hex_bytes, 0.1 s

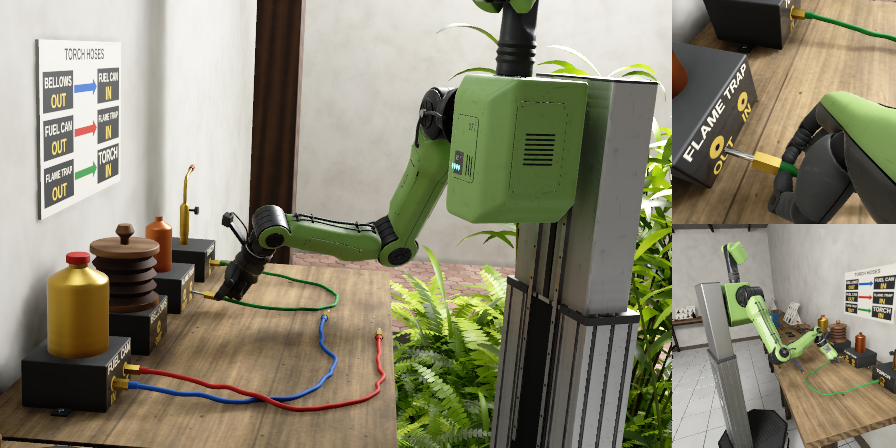R -220 536 1673, -51 83 -22, 2 27 96, 1, tips 18 34 106, 19 56 108, 7 45 62, -10 43 55. Base. Camera 558, 1 21 98, 100 -6 0

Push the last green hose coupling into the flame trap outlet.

80280E80A7D47C180EFFF800800800800800800800800800800800800800800800
